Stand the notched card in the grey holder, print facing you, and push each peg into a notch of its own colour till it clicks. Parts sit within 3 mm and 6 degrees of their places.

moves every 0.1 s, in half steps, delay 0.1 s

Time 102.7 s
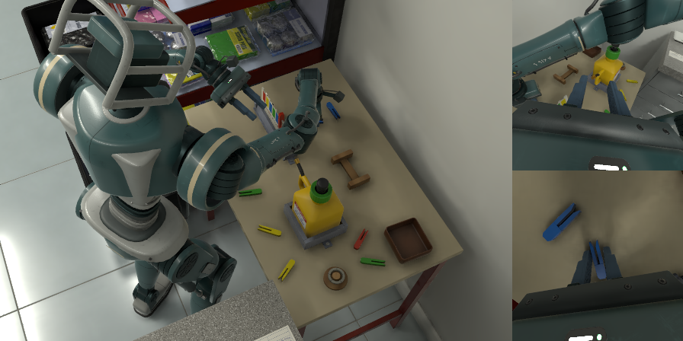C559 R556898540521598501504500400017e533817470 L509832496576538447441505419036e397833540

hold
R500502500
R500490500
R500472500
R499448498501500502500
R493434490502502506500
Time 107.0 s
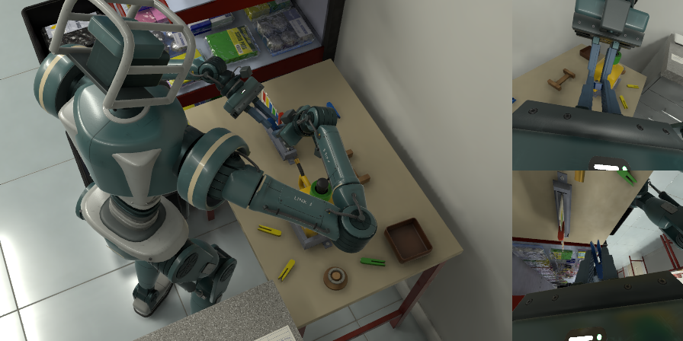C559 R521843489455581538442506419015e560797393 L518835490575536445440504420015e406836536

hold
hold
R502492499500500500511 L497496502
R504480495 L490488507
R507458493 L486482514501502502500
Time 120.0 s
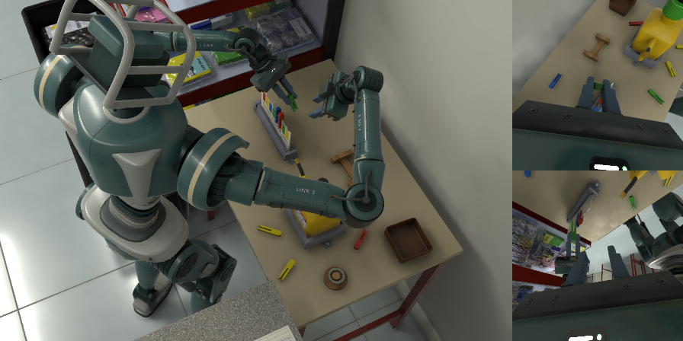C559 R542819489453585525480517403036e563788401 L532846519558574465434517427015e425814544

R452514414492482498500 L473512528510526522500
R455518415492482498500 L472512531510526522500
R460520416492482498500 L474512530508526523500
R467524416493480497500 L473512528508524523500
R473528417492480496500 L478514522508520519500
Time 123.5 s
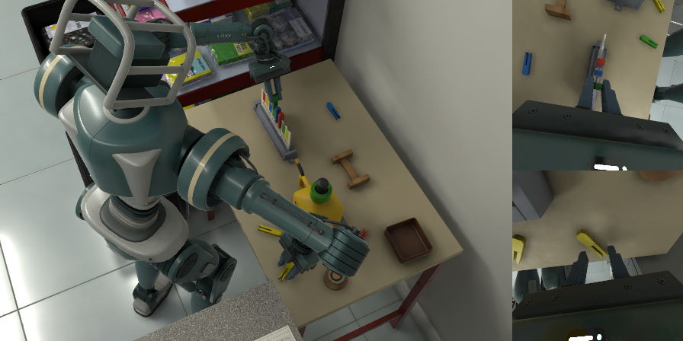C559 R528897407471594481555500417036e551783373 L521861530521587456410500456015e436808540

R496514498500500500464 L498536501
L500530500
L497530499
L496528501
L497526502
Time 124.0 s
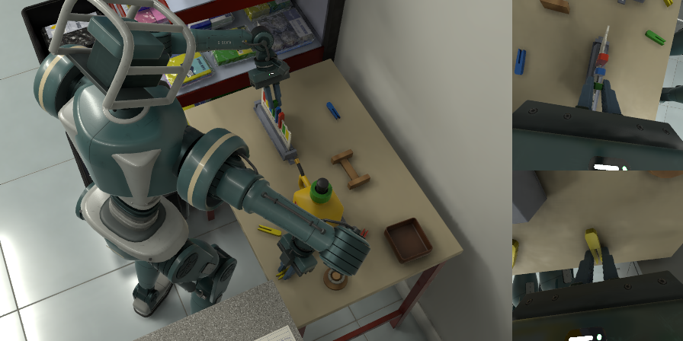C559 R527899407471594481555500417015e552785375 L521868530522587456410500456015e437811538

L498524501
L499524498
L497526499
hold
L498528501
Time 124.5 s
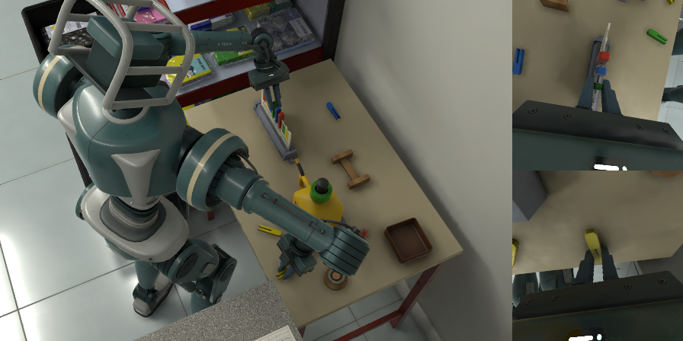C559 R527899407472594482555500417015e552785375 L521869530522587456410500456015e437812537

L498526501
L497516499
L497506499
L497504499
L497504499
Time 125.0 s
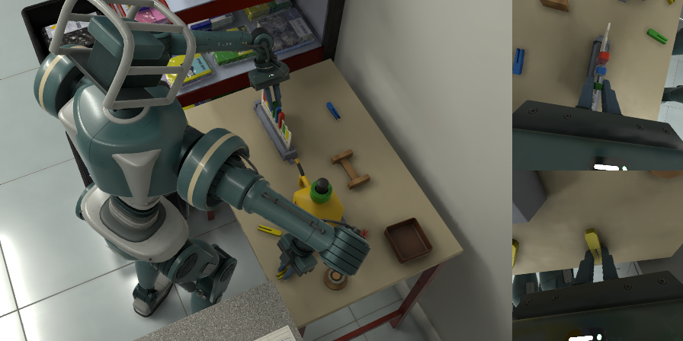C559 R527899407471594481555500417015e552785375 L521869530522587456410500456015e437812538

hold
hold
L497504499500500500510
hold
hold
hold
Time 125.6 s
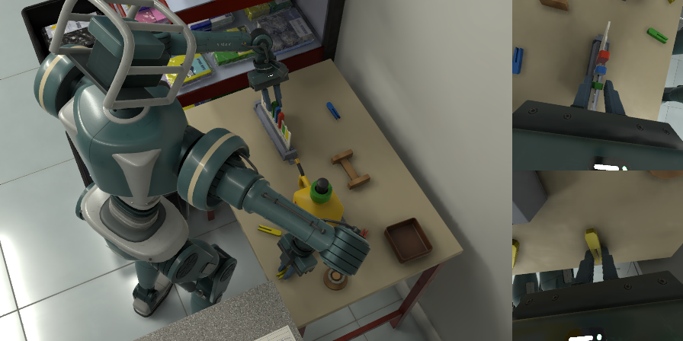C559 R528899407471594482555500417015e552785375 L521870530522587456410500456025e436813538

R500498500 L500496500500500500511
R500486500 L501486502
R500468500 L501470502498500501500
R500444500 L502452496497498502500
R500426500 L502436489492496506500
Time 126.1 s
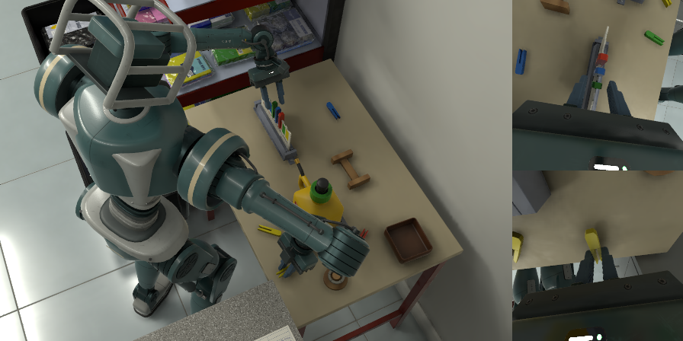C559 R527895407471594482555500417015e551783373 L521866530521587456410499456036e436811539

R501414502500498500500e461450456 L504418481482494509500
R502412506503496501500 L505406472475492512500
R502420521511490502500 L508400466468490514500
R505432535518484502500 L509396463467490515500
R507442550526478502500 L510394464467488515500
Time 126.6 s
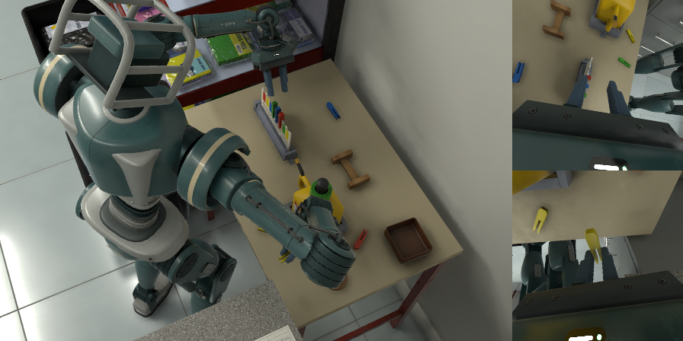C559 R528873410472595485559505420015e541770363 L522842523517578440414481452036e440803540

R509452559530476502500 L509400467470490513500
R506458563530476502500 L507424474476492511500
R505460564530476502500 L505450482484494508500
R504458567530476502500 L502476492
R502456568530476502500e501518497 L501492497
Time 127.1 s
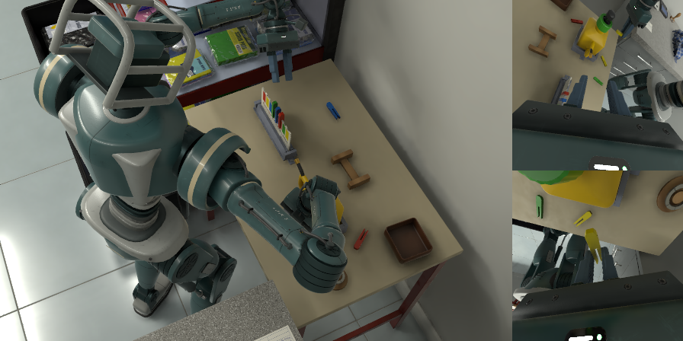C559 R530860426472596505575525439015e537767360 L524821516514565425421462452036e444796538

R502456571531476503500
R502458571531476503500
R500456575532476500500
R499456578532476500500
R498456579530476502500
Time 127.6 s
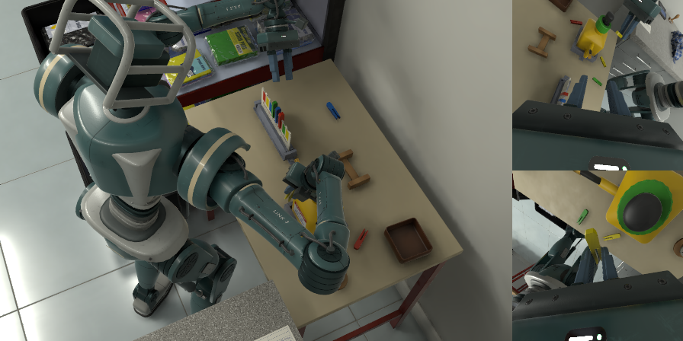C559 R530848446467591524585540467015e539772361 L524821516514565425421462452036e444795538

R496454580531476503500
R494454581531476503500 L500502500498500501500
R495454583530476502500
R494454584530476502500 L500500500
R493454587533476502500
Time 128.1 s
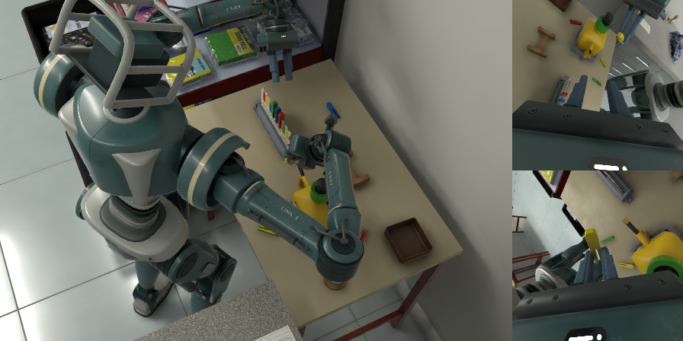C559 R529835468458581540589546499015e548778369 L524821516514565425421461452036e445795537

R491454588533476502500
R490452589530476502500
R488454590530476502500
R489456592530478502500
R489468584528480503500
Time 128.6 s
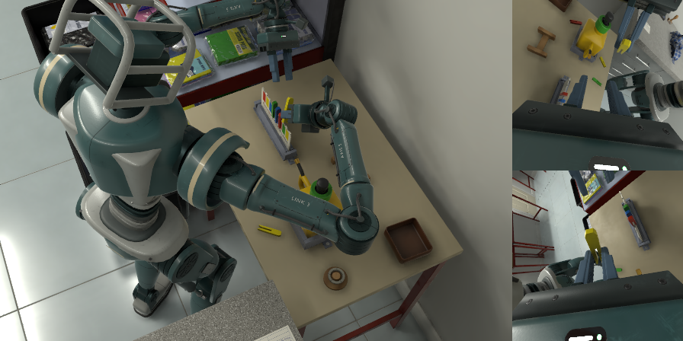C559 R526823492446568550584543533015e559785386 L524821516514565425421461452036e445795537

R492486570524482500500
R495518542514490500500e510510539
R497546521507496500500
R499558506
R500562500
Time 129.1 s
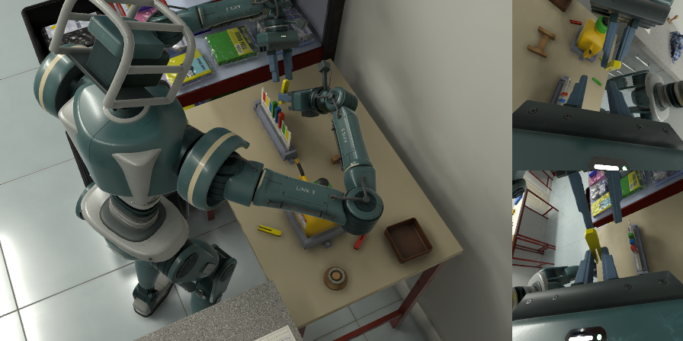C559 R524826505439560552579538548015e563789400 L524821516514565425421461452036e445795537

R502546499
R502530499
R502514499
hold
R500500500
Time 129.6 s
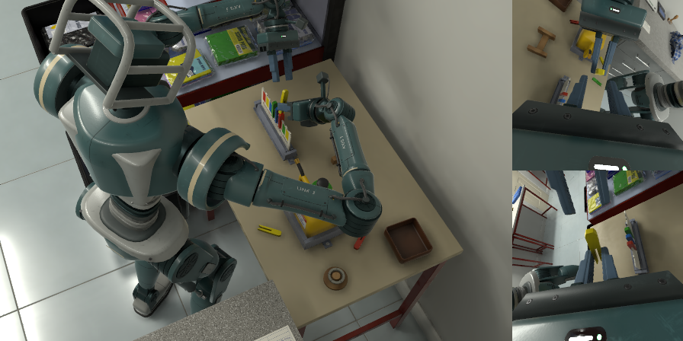C559 R524835505439560552579538548015e563793401 L524821516514565425421461452036e445795537

hold
L501500497500500500491
L503506486
L505514472
L507520464501500502500
L507522464
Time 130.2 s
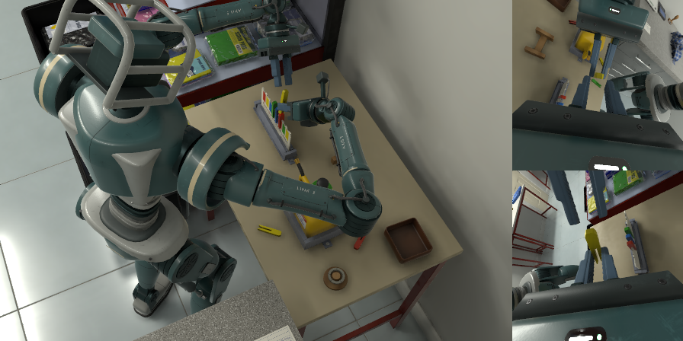C559 R524835505439560552579538548015e563792401 L525823512514565425421461452027e445797537

L505520472
L503514483
L503506493
hold
hold
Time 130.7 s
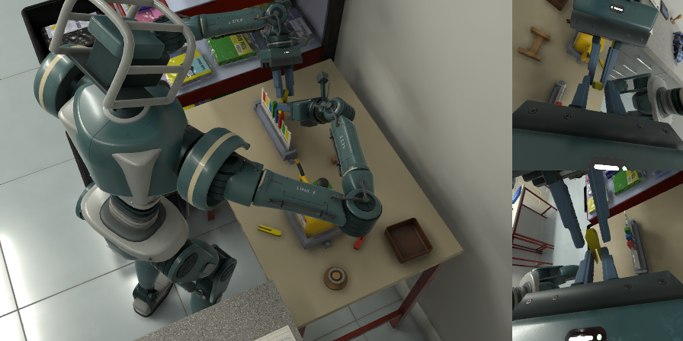C559 R524835505439560552579538548015e563792401 L526826507514565425421461452027e445800536

L500500500500500500473
hold
hold
hold
R500500500500500500510
hold
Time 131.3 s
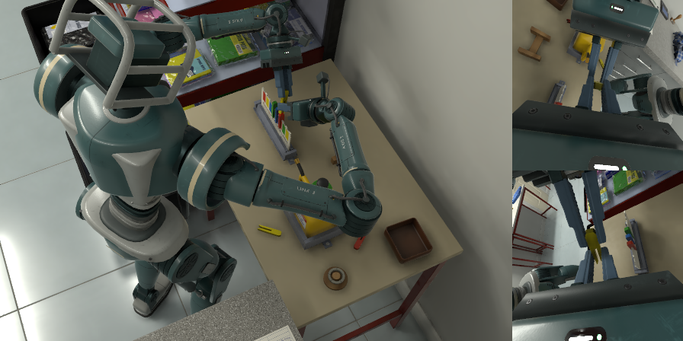C559 R524835505439560552579538548015e563792401 L526826507513565425421461452015e445800536

hold
hold
R502498499500500500511 L500498500
R509492492 L501490504
R518482483 L502482511
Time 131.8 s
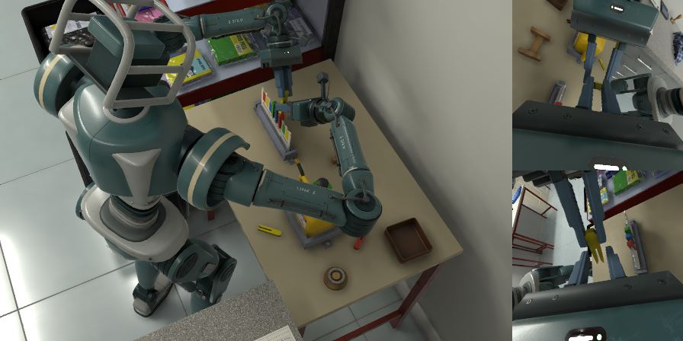C559 R524835505439560552579538548034e563792401 L526826507514565425421461452015e445800536

R530476473 L504482514502500499500
R540482463 L506492513508502497500
R545516463 L507518507517506493500
R540550466 L508544502525508490500
R529556475 L507560500528510488500
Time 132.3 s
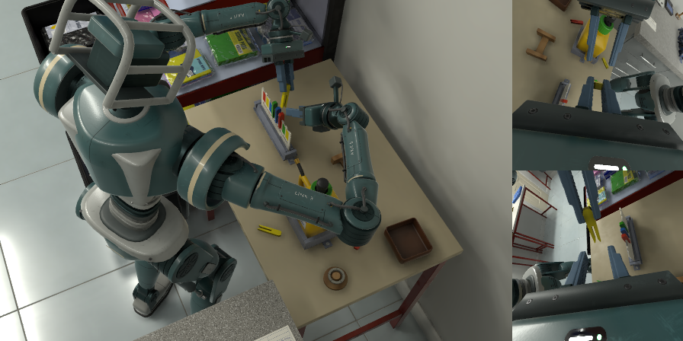C559 R533833497439560553579538548036e561790393 L527825510514569429419466451015e446797535

R520544484 L508564502531510489500
R509522492 L510564501531510489500
L509564499530510487500
R500500500 L509560499528510488500
L507554500525510490500
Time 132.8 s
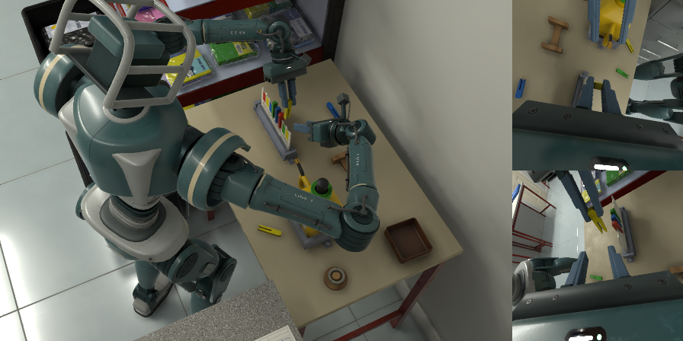C559 R537842493439560552579538548036e560791391 L530842510517585449413489453015e446800535

L506546498517506493500
L503538501509502496500
L501526502
L500518500
hold
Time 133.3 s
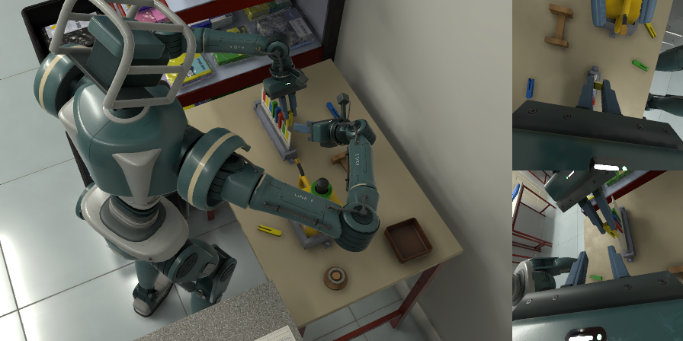C559 R537842493439560552579538548036e560791391 L531853510519590461410500456015e446803534

L500502500
hold
hold
L500504500
L498510501501500502500
L498516501
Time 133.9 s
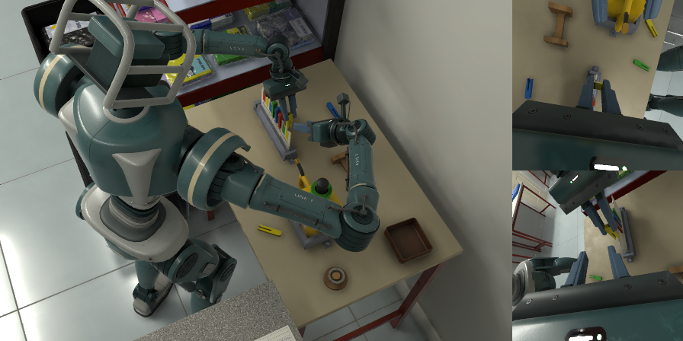C559 R537842493439560552579538548036e560791391 L531855510519590461410500456015e446804534

L500522500
L499534498
L499540498
L497540499
L498536501
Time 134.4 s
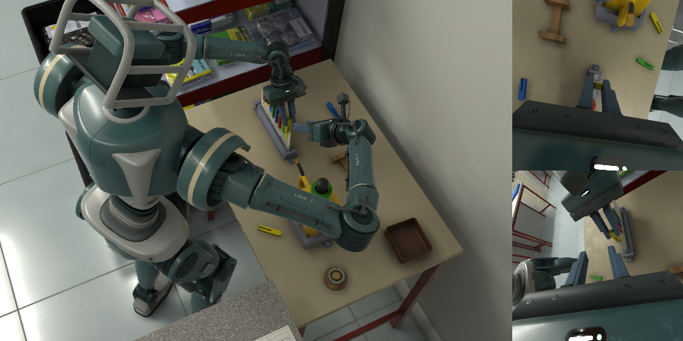C559 R537842493439560552579538548036e560791391 L531862509518590461410499456015e446807532

L498532501
L498530501
L497536502
L497532502
L498528501
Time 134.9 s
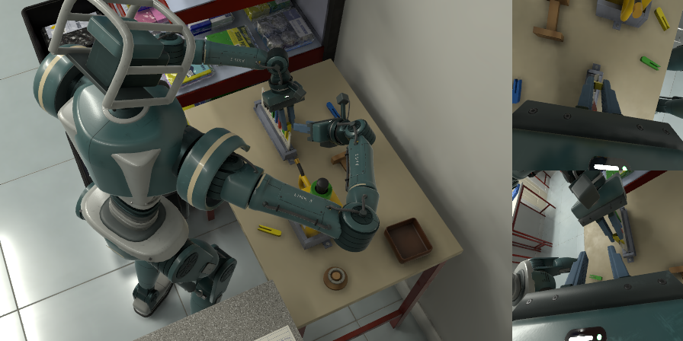C559 R537842493439560552579538548036e560791391 L531868510519590460410500456015e446810530

L497526499
L498526501
L497528502
L497528502501500502500
L497526502
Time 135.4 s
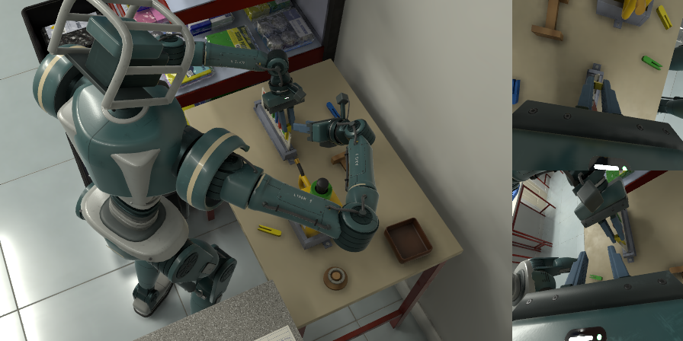C559 R537842493439560552579538548036e560791391 L531869510519590460410500456015e446810530

L497516502
L496506501
L496504501
hold
hold
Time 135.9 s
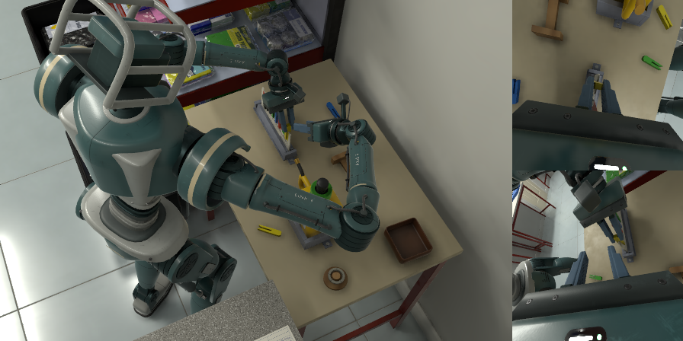C559 R537842493439560552579538548036e560791391 L531869510519590461410500456015e446810531

L498504501
L498504501501500502510
hold
hold
hold
R499498498 L500498500500500500511
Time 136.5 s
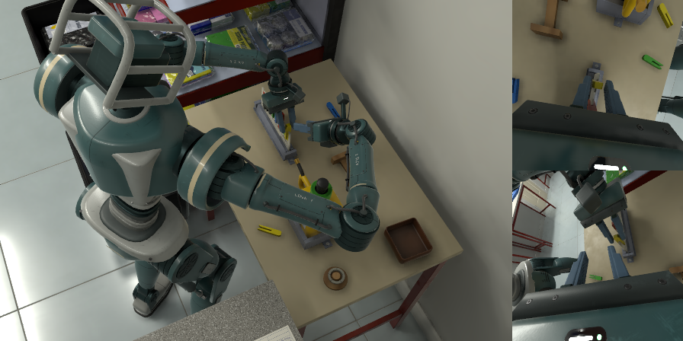C559 R537842493439560552579538548036e560791391 L531869510519590461410500456025e446810530

R493488493504498499500 L500486500
R483474485509494499500 L499474498
R468452471516486499500 L498468489500498500500
R454434461522482500500 L493472476497494499500
R448424455524480500500 L484494451496486498500
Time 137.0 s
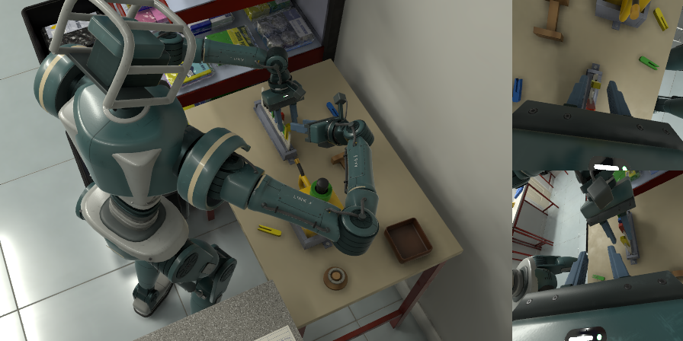C559 R534836490437557553576534554036e559788387 L530865509519590461410500456036e445809532

R447422454526478499500 L474520426495480496500e463540513
R450422454526478499500 L467534411494478494500
R452426457524480500500 L466536407494476494500
R463444467517484500500 L468534406494476494500
R476464478513490501500 L467536404494476494500
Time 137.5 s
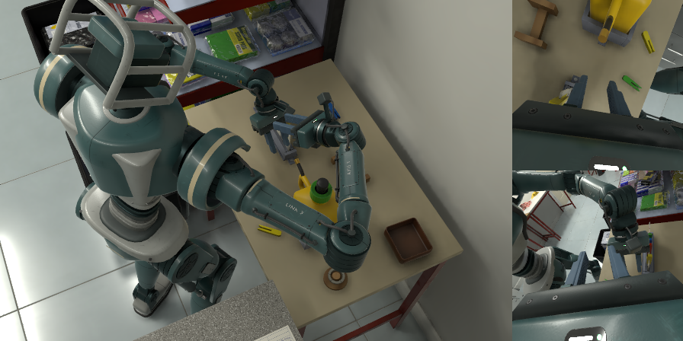C559 R521815478427544552565519574036e552780374 L524869490529588462420501441036e437817535

R488482489 L466536407494476494500
L467534409494476494500
L468534406494476494500
L466536407494476494500
L467536409494476494500
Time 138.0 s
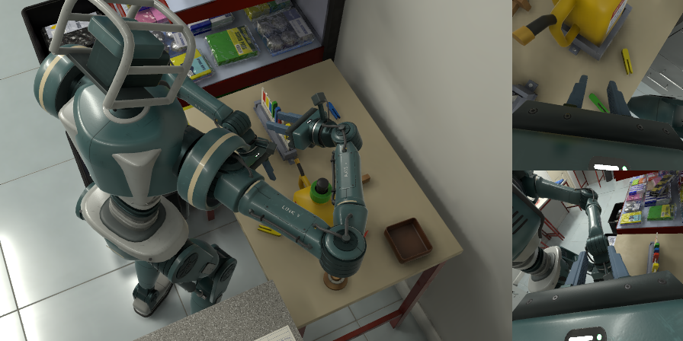C559 R517810475425541551561515578036e550778372 L515879465542584466435501424036e432829529

L469532415494476494500
L477524434495482496500
L485516457496488498500
L493508478
L497504495500498500500
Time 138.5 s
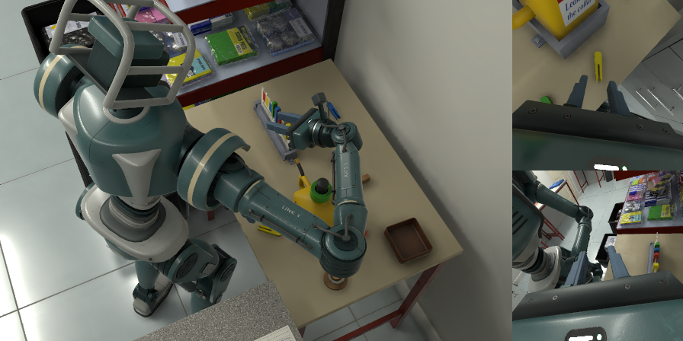C559 R517810475425541551561515578036e550778372 L508886445551581470450500414036e428842515

hold
hold
L506510498
L516522494
L523534492
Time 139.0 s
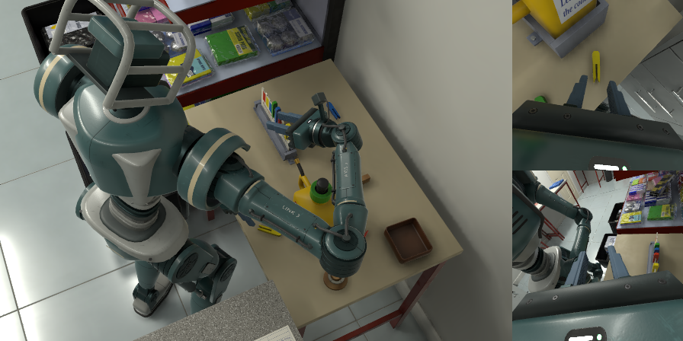C559 R517810475425541551561515578036e550778372 L509888444551581471451500413036e428843514

L528542488500498500500
L524538489
L518528491
L513518494
L507512496
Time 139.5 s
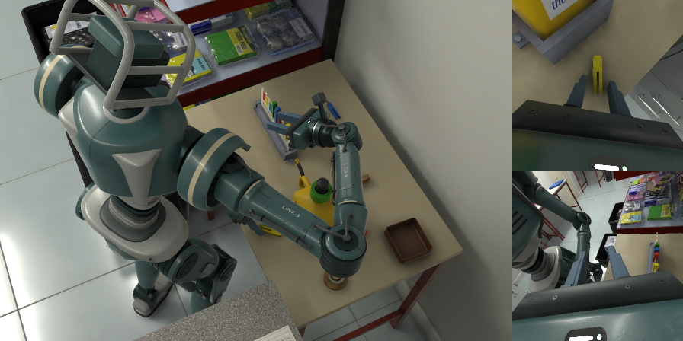C559 R517810475425541551561515578036e550778372 L515897442551581471451500413036e431844508

L503506498
hold
L500502500500500500464
hold
L501502502
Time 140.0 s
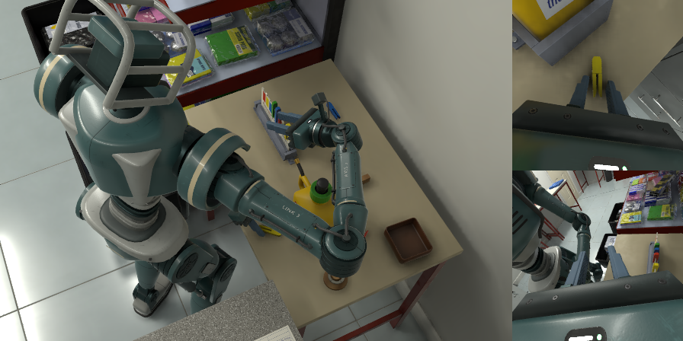C559 R517810475425541551561515578036e550778372 L515898441551581471451499413026e432844506

hold
hold
hold
L500494500
L500480500
